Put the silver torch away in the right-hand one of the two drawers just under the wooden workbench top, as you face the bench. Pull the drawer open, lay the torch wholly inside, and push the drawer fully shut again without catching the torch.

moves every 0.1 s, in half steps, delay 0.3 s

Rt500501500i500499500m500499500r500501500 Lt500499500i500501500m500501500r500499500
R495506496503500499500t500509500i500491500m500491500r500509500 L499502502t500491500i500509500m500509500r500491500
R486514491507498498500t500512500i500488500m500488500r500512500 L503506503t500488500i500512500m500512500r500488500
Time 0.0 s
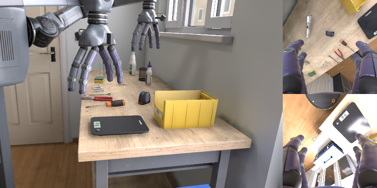C515 R467539424500600500553500585151t522413676i522587676m478587676r478413676e387488352 L508517543500600500447500415151t522588676i522412676m478412676r478588676e415470590

R473526482516494497500t500511500i500489500m500489500r500511500 L506512506500502500500t500489500i500511500m500511500r500489500
R461540473522492497500t500507499i500490499m500490499r500510499 L509518510500504500500t500493500i500511500m500511500r500489500
R450554467527490495500t500505500i500489500m500489500r500511500 L512522513500504500500t500495500i500511500m500511500r500489500
R444562467532490492500t500505500i500489500m500489500r500511500 L515526516500504500500t500495500i500511500m500511500r500489500
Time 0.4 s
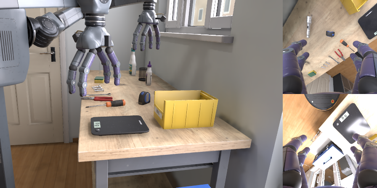C515 R465541423501600504552496585134t522423676i522577676m478577676r478423676e385490350 L509518543500600500447500415135t522577676i522423676m478423676r478577676e415471590

R442568473535490491500t500507500i500488500m500488500r500512500e390562440 L519534519501504498500t500494500i500511500m500511500r500489500
R442568479536492489500t500508500i500489500m500489500r500511500 L522538523501506498500t500493500i500511500m500511500r500489500
R443568488536494487500t500508500i500489500m500489500r500511500 L524542528500508500500t500492500i500511500m500511500r500489500
R444570497534496487500t500508500i500488500m500488500r500512500 L526544528500508500500t500491500i500512500m500512500r500488500
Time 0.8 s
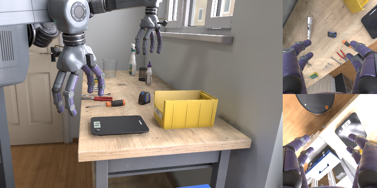C515 R455554417505597526545475586113t522431676i522563676m478563676r478437676e369502336 L512523547500600500444500417114t522569676i522436676m478436676r478564676e416472590

R446570504535498485500t500509500i500488500m500488500r500512500 L526546528501506498500t500491500i500505500m500505500r500495500
R447568513533500484500t500509500i500488500m500488500r500512500 L524546528501506498500t500491500i500505500m500505500r500495500
R450568522532502482500t500509500i500488500m500488500r500512500 L524544528500508500500t500491500i500504500m500504500r500496500
R453568532532506482500t500511500i500495500m500495500r500505500e413522505 L526544528502508501500t500491500
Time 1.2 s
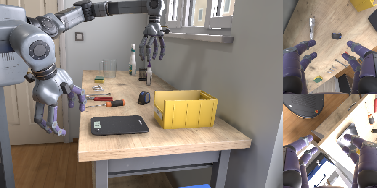C515 R442568416513585550537449577088t522442676i522549676m478549676r478451676e344515328 L518533553500600500440499420089t522559676i522450676m478450676r478550676e418475590

R458566540531508479500t500512500i500495500m500495500r500505500e423518509 L526546528501506498500t500497499i500509499m500509499r500491499
R462562548529510478500t500512500i500496500m500496500r500504500e435520511 L526546528501506498500t500497500i500501500m500501500r500499500
R462560559529514478500t500501499i500495499m500495499r500505499e448524513 L526544528501506498500t500499500
R466558566527516478500t500506498i500487497m500487497r500513497 L525546526500508500500
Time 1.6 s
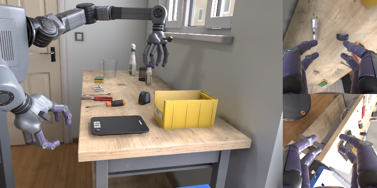C515 R431584424527566571529425559061t522457676i522538676m478538676r478463676e318523328 L524544560500600500435499424072t522547676i522456676m478456676r478544676e422479590

R470556572525518477500t500502500i500497500m500497500r500503500 L526544528501508498500
R474554580524520479500t500509499i500491498m500491498r500509498 L526546528501506498500
R480542569519518481500t500502501i500506501m500506501r500494501 L520538522500504500500
R487526548513512488500t500500501i500506501m500506501r500494501 L514524514500504500500
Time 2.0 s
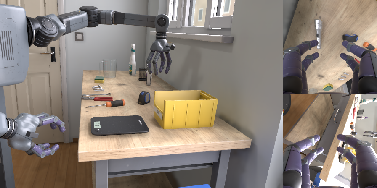C515 R425595436542547578522412542046t522463675i522528674m478528674r478472675e311527330 L529553565500600499431499427071t522546676i522455676m478455676r478545676e425482590

R492518533507508492500 L509512510
R494516530506508494500 L506512506503502499500
R493514531506508494500 L506514506
R491514531507508492500 L507512509501502498500
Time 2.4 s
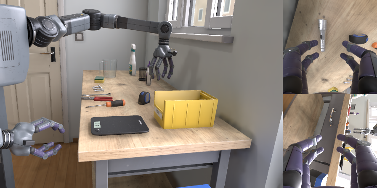C515 R422602449555531577515405528047t522466676i522532675m478532675r478468675e309537333 L533560569499600499429499430072t522546676i522455676m478455676r478545676e429486589

R493514531507510492500 L507512509
R496516530506510494500 L508512507500502500500
R494518534506510494500 L506512506500502500500
R494514534507510492500 L506510506500502500500
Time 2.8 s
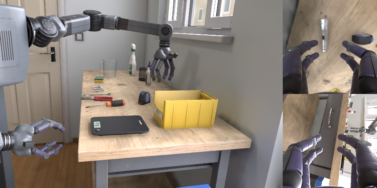C515 R420605455561524575511403522048t522466676i522534676m478534676r478466676e304547340 L534563571500600500428500431072t522546676i522455676m478455676r478545676e430487589

R495514532507510492500 L506510506500502500500
R496514535507510492500e470542553 L506510506500502500500
R496518547510514491500e462552576 L506512506500502500500
R492524569510518489500e461560598 L507514509500502500500
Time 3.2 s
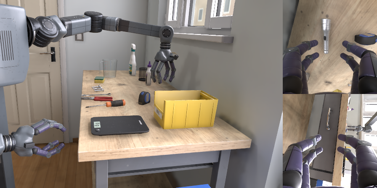C515 R419608464568516572507402516048t522466676i522534676m478534676r478466676e295560352 L536566573500600500427500432072t522546676i522455676m478455676r478545676e432490588

R492528582514522486500e467560611 L507514511501502498500
R494530594514526484500e479560620 L507514509501502498500
R493530602514528484500e495556621 L506510506500502500500
R495526598514528486500e506548615
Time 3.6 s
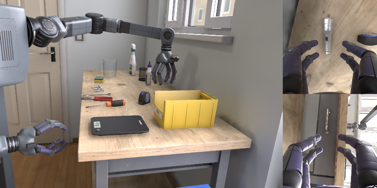C515 R419613477577504564500400507048t522466676i522534676m478534676r478466676e289572371 L538569575500600500426500433072t522546676i522455676m478455676r478545676e433491588

R498520584510524489500
R499514561507516492500
R499510540504510495500
R498504516
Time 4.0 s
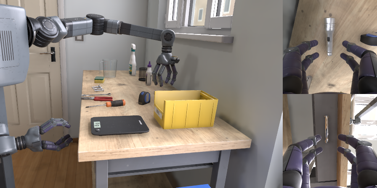C515 R418618497588489547489401498048t522466676i522534676m478534676r478466676e290583396 L538570576500600500425500434072t522546676i522455676m478455676r478545676e434492588

R499500504502502501500
hold
hold
hold
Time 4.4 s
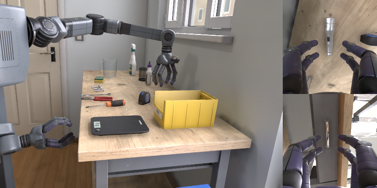C515 R418619502590486542486401497048t522466676i522534676m478534676r478466676e291585402 L538570576500600500425500434072t522546676i522455676m478455676r478545676e434492588

Re515504482
Re528506470
Re530506468
Re532506469
Re534506470
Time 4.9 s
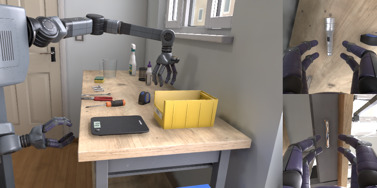C515 R418619502590486542487401497048t522466676i522534676m478534676r478466676e292585401 L538570576500600500425500434072t522546676i522455676m478455676r478545676e434492588

Re534506470
Re536504470
Re540504472
Re542502472
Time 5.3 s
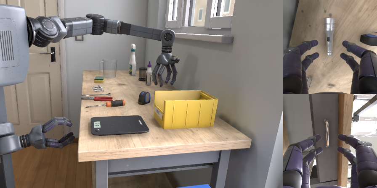C515 R418619502590486542487401497048t522466676i522534676m478534676r478466676e301587393 L538570576500600500425500434072t522546676i522455676m478455676r478545676e434492588

R502500501t500504500i500497500m500497500r500503500e541502474 Lt500497500i500503500m500503500r500497500
R511500504t500505500i500495500m500495500r500505500e527502490 L500508500t500495500i500505500m500505500r500495500
R523500508t500505500e511506510 L500520500500498500500t500495500i500505500m500505500r500495500
R538498513t500505500i500495500m500495500r500505500e511510523 L500536500t500495500i500505500m500505500r500495500
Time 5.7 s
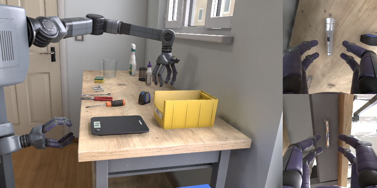C515 R418619502590486542487401497048t522466676i522534676m478534676r478466676e309587387 L538570576500600500425500434071t522546676i522455676m478455676r478545676e434492588

R551498518t500505500i500495500m500495500r500505500 L502550501500498500500t500495500i500505500m500505500r500495500
R558498521t500505500r500505500 L503556499500496500500t500495500i500505500m500505500r500495500
R558498521t500505500i500495500m500495500r500505500 L501554498t500495500i500505500m500505500r500495500
R545500516t500505500i500496500m500496500r500505500 L498542499t500495500i500506500m500506500r500494500
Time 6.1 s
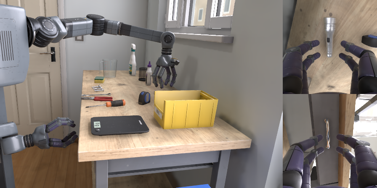C515 R424619504590486542486401496035t522473676i522528676m478528676r478472676e313589391 L538576576500600500426500433059t522539676i522461676m478461676r478539676e435494587

R528500510t500505500i500496500m500496500r500505500 L498526499t500495500i500506500m500506500r500494500
R513498505t500505500i500495500m500495500r500505500 L500512500t500495500i500506500m500506500r500494500
Rt500505500r500505500 Lt500495500i500506500m500506500r500494500
Rt500505500i500495500m500495500r500505500 Lt500495500i500506500m500506500r500494500
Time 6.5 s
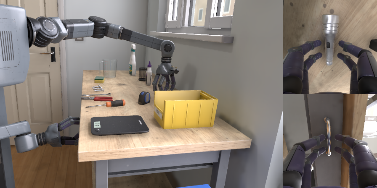C515 R435619508590486542486401496025t522479676i522523676m478523676r478478676e318591396 L539586576500600500427500432048t522534676i522466676m478466676r478534676e436496587

Rt500505500i500495500m500495500r500505500 Lt500495500i500506500m500506500r500494500
Rt500505500i500495500m500495500r500505500 L498500499t500495500i500506500m500506500r500494500
Rt500505500i500495500m500495500r500505500 Lt500495500i500506500m500506500r500494500
Rt500500499i500495500m500495500r500505500 Lt500495500i500501500m500501500r500499500
